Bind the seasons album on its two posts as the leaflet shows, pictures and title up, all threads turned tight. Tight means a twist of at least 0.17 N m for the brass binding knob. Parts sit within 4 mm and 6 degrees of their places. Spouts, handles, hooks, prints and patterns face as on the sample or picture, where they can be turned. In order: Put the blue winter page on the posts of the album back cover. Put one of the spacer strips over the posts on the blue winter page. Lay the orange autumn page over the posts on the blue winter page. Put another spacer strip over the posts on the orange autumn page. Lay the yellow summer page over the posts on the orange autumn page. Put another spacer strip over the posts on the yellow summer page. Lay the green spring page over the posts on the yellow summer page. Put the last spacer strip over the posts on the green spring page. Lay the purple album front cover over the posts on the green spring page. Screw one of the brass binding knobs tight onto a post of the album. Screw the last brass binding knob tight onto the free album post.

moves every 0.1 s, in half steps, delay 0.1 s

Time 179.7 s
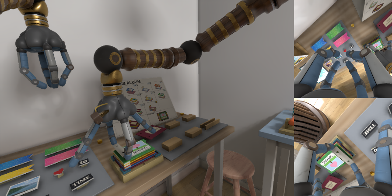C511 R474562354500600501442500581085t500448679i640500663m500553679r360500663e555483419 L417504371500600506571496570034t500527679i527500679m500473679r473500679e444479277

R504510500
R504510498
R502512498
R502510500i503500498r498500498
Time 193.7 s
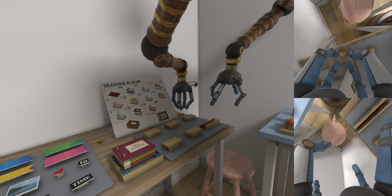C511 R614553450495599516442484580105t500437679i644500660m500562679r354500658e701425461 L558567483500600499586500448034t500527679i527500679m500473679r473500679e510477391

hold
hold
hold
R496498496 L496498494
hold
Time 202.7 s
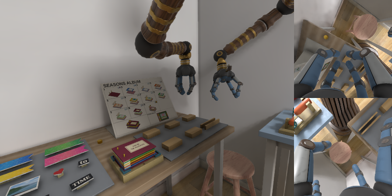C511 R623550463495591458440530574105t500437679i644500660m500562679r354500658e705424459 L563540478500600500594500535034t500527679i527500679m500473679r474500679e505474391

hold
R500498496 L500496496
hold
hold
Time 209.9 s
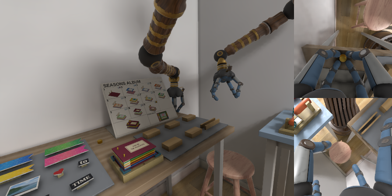C511 R623550463494591459440530574105t500437679i644500660m500562679r354500658e708433452 L546577499496600497599504491028t500523679i523500679m500476679r477500679e506483408

Lt500499499i499500499m500502499r502500499
Lt500497498i494500497m500506497r506500497
Lt500494497i490500495m500510495r510500495
Lt500492497i488500495m500512494r512500494
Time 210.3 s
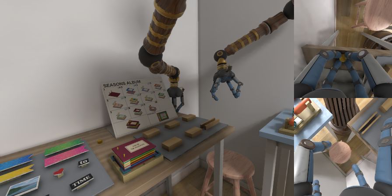C511 R623550463494591459440530574105t500437679i644500660m500562679r354500658e708433452 L546577499495600497599504491020t500520678i520500678m500480678r481500678e506483408

Li490500495
Lm500510495
Li490500495
hold
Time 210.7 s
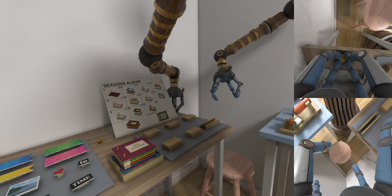C511 R623550463494591459440530574105t500437679i644500660m500562679r354500658e708433452 L546577499495600497599504491018t500519678i519500678m500481678r481500678e506483408

hold
Lt500497498i495500497m500505497r505500497
Lt500499500i499500500m500501500r501500500
Lt500501500i501500500m500499500r499500500
Lt500502500i502500500m500499500r498500500
Lt500503500i502500500m500498500
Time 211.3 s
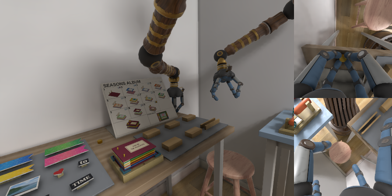C511 R623550463494591459440530574105t500437679i644500660m500562679r354500658e708433452 L546577499495600497599505491022t500520677i521500678m500479678r479500678e506483408

Lm500498499r498500499
Lt500503501i502500500r499500500
hold
L500500496t500503501i503500500
Li501500500
L500502496t500499501i498500501m500502501r504500500
hold
Lt500498501m500503501
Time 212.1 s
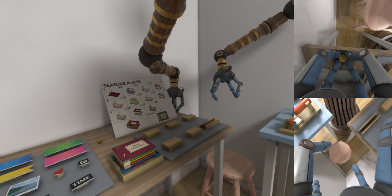C511 R623550463494591459440530574105t500437679i644500660m500562679r354500658e708433452 L546577499495600497599505491023t500520678i521500678m500478678r479500679e506483408

Lt500501500i500500499m500501499
Lt500498498i495501497m500505496r506500496
Lt500496497i492501495m500509494r509500494
Lt500496498i492500496m500508496r508500495
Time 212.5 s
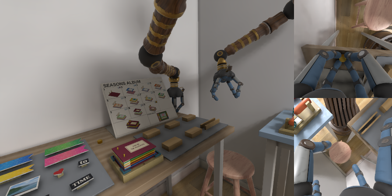C511 R623550463494591459440530574105t500437679i644500660m500562679r354500658e708433452 L546578499495600497599504491020t500519677i520500677m500480677r482500678e506483408

Lm500506498r507499497
hold
Lm500506497
hold
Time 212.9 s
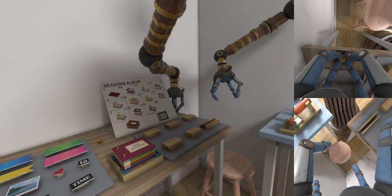C511 R623550463494591459440530574105t500437679i644500660m500562679r354500658e708433452 L546578499495600497599504491019t500519677i520500677m500480678r482500678e506483408

Lt500496498i492500496m500507496r509500495
L498498496
L498496496
L498496498
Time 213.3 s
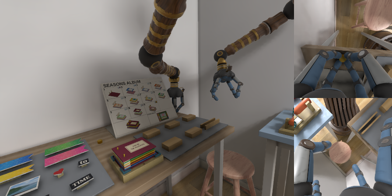C511 R623550463494591459440530574105t500437679i644500660m500562679r354500658e708433452 L546578499495600497599504491018t500519677i520500677m500481677r482500677e506483408

L498494498
hold
L500490496
L502486496
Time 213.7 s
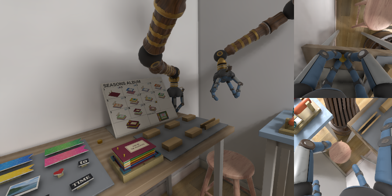C511 R623550463494591459440530574105t500437679i644500660m500562679r354500658e708433452 L546577499495600497599505491018t500519677i520500677m500481677r482500677e506483408

L504480496
L506472496
L506470496
L504476496
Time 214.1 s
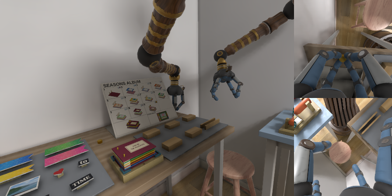C511 R623550463494591459440530574105t500437679i644500660m500562679r354500658e708433452 L547572499495600497599505491018t500519677i520500677m500481677r482500677e505482408

L502484496
hold
hold
hold
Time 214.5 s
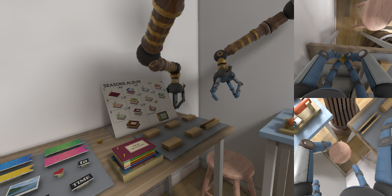C511 R623550463494591459440530574105t500437679i644500660m500562679r354500658e708433452 L548570499495600497599505491018t500519677i520500677m500481677r482500677e504481409

R498494498 L498494496e508490508
R498480498e494488502 L498480496e508476506
R500464496e494472502 L498464498e508462506
R500452496e496462502 L498452496e508456506
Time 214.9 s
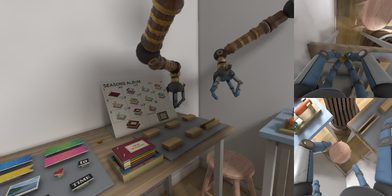C511 R623546463494591459440530574105t500437679i644500660m500562679r354500658e709429452 L548566499495600497599505491018t500519677i520500677m500481677r482500677e504477409

R498446496e496460502 L498446496e506454506
R498450498e496462502 L500450496e508456506
R500460498e494466504 L500460498m499506497r509501495e512460506
R500466498e492470504 L500466498e512462506
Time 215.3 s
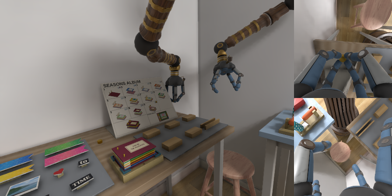C511 R623535463494591459440530574105t500437679i644500660m500562679r354500658e709419451 L548555499495600497599505491018t500519677i520500677m500481677r482501677e503467409

R498476498e490478504 L498476498e514464504
R498490498 L498490496
hold
hold
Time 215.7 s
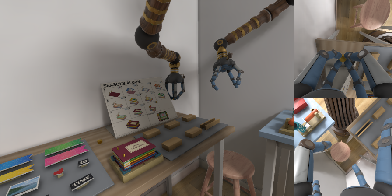C511 R623533463494591459440530574105t500437679i644500660m500562679r354500658e708416452 L548553499495600497599505491018t500519677i520500677m500481677r482501677e504463409

L498494498
hold
L502496494
L508496486
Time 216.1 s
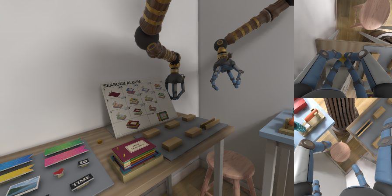C511 R623532463494591459440530574105t500437679i644500660m500562679r354500658e708415452 L548552499495600497599505491018t500519677i520500677m500481677r482501677e504463409

L517496474500498498500
L529496459502496498500
R496498496502500500500 L541496447502496498500
R492500492506500502500 L544498435502494498500t500495498m501506498e485524478
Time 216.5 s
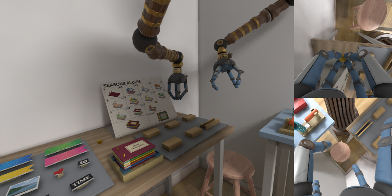C511 R623532463494591459440529574105t500437679i644500660m500562679r354500658e708415452 L555552491496600498600504493018t500519677i520500677m500481677r482501677e501468405

R484502484512500504500 L538496427504492498500e475528469
R471504479522498503500 L518496419510490496500e459540451
R461506471528498505500 L496496416516488496500e442548432
R455506467532498507500 L474498413518484495500e436552414
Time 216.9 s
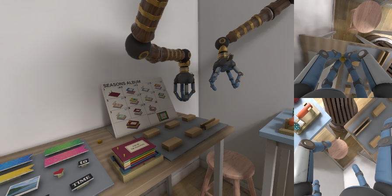C511 R618534459491596473438516577105t500437679i644500660m500562679r354500658e709412452 L560551474498600506600502501018t500518677i520500677m501481678r482501677e490477392

R453508467532498507500 L463500411520482495500e437552402
R457508467532498507500 L464498415522484495500e435536406
R459508469530498507500 L466498417520484495500e439526408
R461508471528498507500 L464500421518484495500e449526401
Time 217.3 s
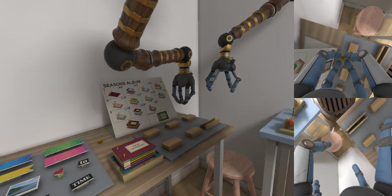C511 R608536453486599497437494577105t500437679i644500660m500562679r354500658e705411454 L552551456500597523599497514018t500518677i520500677m501481678r482501677e475486369

R463510471528498507500 L466500425518486493500e457526397
R461510471530498507500 L464500423516486494500e461520397
R455510469530498507500 L458500419514484496500e463512397
R449512465530498505500 L448498417510482498500e463502397
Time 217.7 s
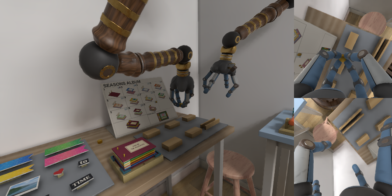C511 R599539448481596518437474573105t500437679i644500660m500562679r354500658e702422454 L544551439501593537596489525018t500518677i520500677m501481678r482501677e466491344

R441514462524498505500 L440498420504480498500e463492407
R431516456516494506500 L434500422498480500500e466486417
R423520452508492506500 L432500424494480500500t501495497m499506496r508500496e470482423
R419522448502492506500 L430498424494478502500e470476425
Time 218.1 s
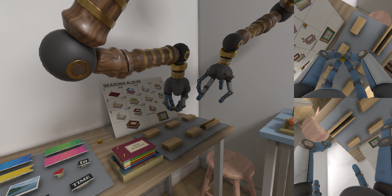C511 R583542439475592529435462566105t500437679i644500660m500562679r354500658e689438457 L531550421496592538591488539018t500518677i520500677m500481678r482501677e458488322

R417522448498490504500 L430498424494478502500e472472423
R414520446496490504500 L430498424494478502500e476470421
R414520446496490506500 L432498424496480502500e480466419
R414520446496490506500 L432498424496480504500e484464416
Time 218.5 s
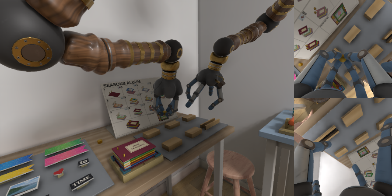C511 R564548427470592525432461562105t500437679i644500660m500562679r354500658e670450458 L515550404489593535584489554018t500518677i520500677m500480677r482501677e453481302

R414520446496490506500 L432498424496478504500e493468410
R417520448496490506500 L432498424496478502500e503472404
R417522448494490500500 L432498426494480500500e505466406
R415520448494490494500 L432500428490480496500e502456418
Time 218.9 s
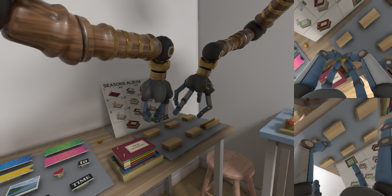C511 R544553415467592519428462558105t500437679i644500660m500562679r354500658e651458455 L499550387483594530574492567018t500518677i520500677m500480677r482501677e453473280

R415520448494492484500 L430500430484482490500e494448434
R413520450491492476500 L426502432480484487500e487442448
R411518450489492470500e377540449 L426504434476484483500e483440462
R413518450489492468500e392568425 L426504436474484483500e479438477
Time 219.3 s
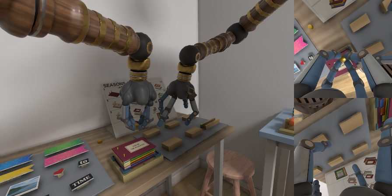C511 R524558403483598512419480556105t500437679i644500660m500562679r354500658e622463448 L483551371490599514563495577018t500518677i520500677m500480677r482501677e451460267

R429520454489494472500e396546429 L436502444478486485500e470432493
R441518462491496478500e402512445 L449502453482488487500e474444501
R461514475496496486500e429498462 L465502467486492492500
R480510485498498494500 L481502481492496496500i491500496m501506498
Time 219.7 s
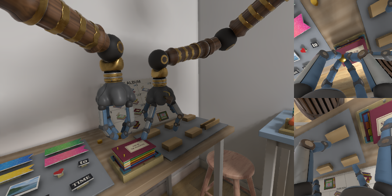C511 R511562394502600505415499553105t500437679i644500660m500562679r354500658e602468435 L471552360500600499556501583018t500518677i520500677m500480677r482501677e447449264

R494510494 L494500492496498498500
R502514498
R504514502500500500500
R502512500
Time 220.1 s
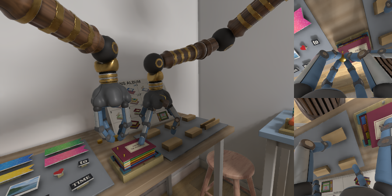C511 R510565394503600504415500553105t500437679i644500660m500562679r354500658e600470433 L471552359501600498555502583018t500518677i520500677m500480678r482500677e447448265

R500510498i502500498
R502510500i502500498
R504510500i502500498
R504510498
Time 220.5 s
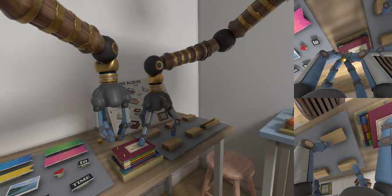C511 R510567394502600502415500553105t500437679i646500658m500562679r354500658e602471433 L471552359501600498555502583018t500518677i520500677m500480678r482500677e447448265

R502508498i502501498
R502506498i499501500
Ri501501498
Ri499501500 Lt501495497m500507496
Ri498501501
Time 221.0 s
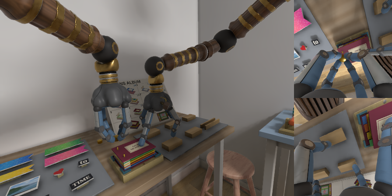C511 R510567394501600502415500553105t500437679i645500658m500562679r354500658e602471433 L470552359501600498555502583018t500518677i520500677m500480678r482500677e447448265

Ri499501500
Ri499501500
Ri499501500
Ri499501499
hold
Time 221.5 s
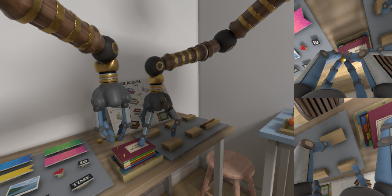C511 R510567394501600501415500552105t500437679i644500659m500562679r354500658e602471433 L470552359501600498555502583018t500518676i520500677m500480677r482500677e447448265

Ri502501496 Lt501496498i491500495
Ri501501496 L504500500
Ri502501497 L506500500
Ri503501496 L504498500
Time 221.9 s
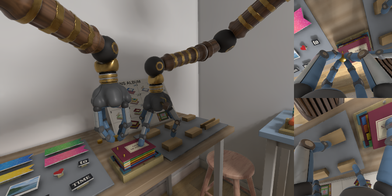C511 R510567393501600502415500552105t500437679i643500659m500562679r354500658e602471433 L471553359501600498555502583018t500518677i519500677m500480677r482501678e447449265

Ri505501495
hold
L502504500
L502514500
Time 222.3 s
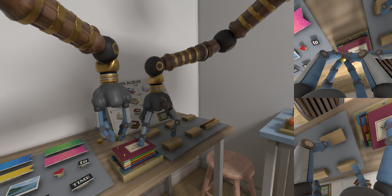C511 R510567393501600501415500552105t500437679i644500658m500562679r354500658e602471433 L471553359501600498555502583018t500518677i519500677m500480677r482501678e447449265

Ri505500496 L502522500
L502524500
L502520498
Ri501500500 L502514498
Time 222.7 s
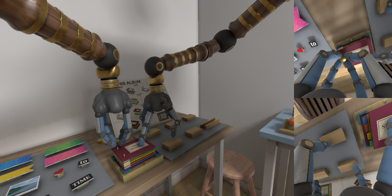C511 R510568394502600502415500553105t500437679i647500656m500562679r354500658e602471432 L471558359501600497555502583018t500518677i519500677m500480677r482501678e448452266

Ri499500501 L502508498
Ri499500502 L502506498
Ri501500499 L502506498t501495497m500506497r509500495
Ri501500499 L504506500
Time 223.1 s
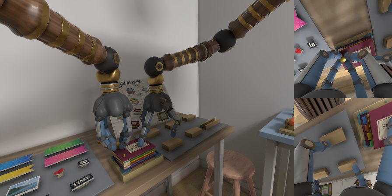C511 R510568394502600503415500553105t500437679i650500654m500562679r354500658e601471432 L470560359501600498555502583018t500518677i519500677m500480677r482501677e448453266

Ri498500502 L504504500
Ri498500502
Lt501496498r508500496
Ri497500503
Ri496500504
L504500498502522500500t501494497i489501494m500509496r511500494e482478516
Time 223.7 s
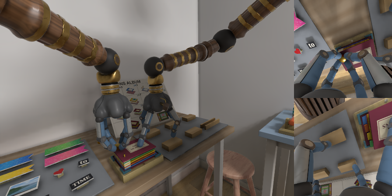C511 R510568394502600503415500553105t500437679i650500653m500562679r354500658e601471432 L471561359501600498557502582018t500518676i519499677m500480677r482500677e449453266

Ri495500505 L504500498504568500500t501494497i488501494
Ri494500506 L502500498504604500500t501494497e447420549
Ri492500507 L502500498504614498500t501494497e444408566
Ri493501506 L502500498502614498500t501494497
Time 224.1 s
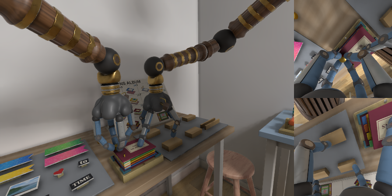C511 R510568393502600503415500553105t500437679i649500654m500562679r354500658e601471432 L471561359500600500596500529018t500518676i519499677m500480677r482500677e438437276

L502500500500614500500t501494497e452412589
Ri492501508 L504500500500616500500
L504500500500616498500
Ri491500508 L502498498500610498500e480436583
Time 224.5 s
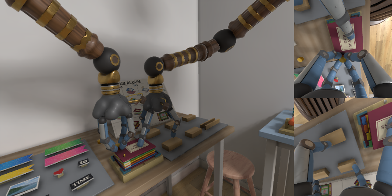C511 R510568393502600502415500553105t500437679i649500655m500562679r354500658e601471432 L470561359500600500583500444018t500518676i519499677m499480677r482501677e429419296

L502498498500600500500e491468546
L504500498500594500500e496490516
Ri490500508 L504500498500592498500e500500510
Ri490500508 L504500500500590500500e500504504
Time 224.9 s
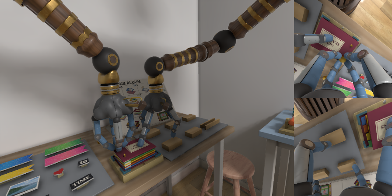C511 R510568393502600502415500553105t500437679i647500656m500562679r354500658e602471432 L470561359500600500522500402018t500518677i519499677m499480677r482501677e428415301

Ri490500508 L504500500500590500500e500504504
Ri490500508 L504498500500592500500e500502502
Ri490500509 L504500500500592500500e500504502
Ri489501509 L504500500500592500500e500504502
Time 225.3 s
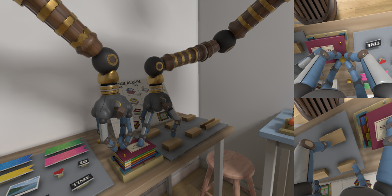C511 R510568393501600502415500553105t500437679i647500657m500562679r354500658e602472433 L470561359500600500453500412018t500518677i519499677m499481677r482501677e428415301

Ri490501509 L504498498500592500500e500500506
L504500498500592500500e500502506
L504500498500592500500e500504500
Ri489501509 L504498498500590500500e500502502
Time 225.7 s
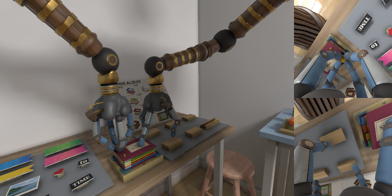C511 R510567393501600502415500553105t500437679i646500658m500562679r354500658e602471433 L470561359501600500406501465018t500518677i519500677m499481677r482501677e428415302

Ri488500510 L504500498500590500500e500504502
Ri489500509 L504500498500592500500m502508496r512498494e500504502
L504498498500592500500e500502502
Ri489500509 L504500498500592500500e500504500
